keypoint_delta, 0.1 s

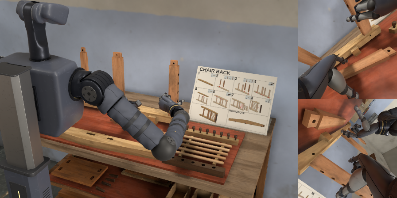R 101 815 1681, 33 -1 94, -94 0 33, 71, tips 15 -12 123, 15 104 124, 6 43 74, -10 40 66, -22 39 59. L -93 928 1668, 4 100 8, -41 8 -91, 96, tips 15 11 123, 24 -103 125, 7 -105 125, -10 -40 65, -22 -39 59. Base. Camera 1000, 0 43 90, 100 1 0

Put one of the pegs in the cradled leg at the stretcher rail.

R501500499491503502517500495t500513501i500491501m500500500r500500500l500500500 L501502506502498509496502487t500487501i500508500m500510500r500500500l501500500 B500500500
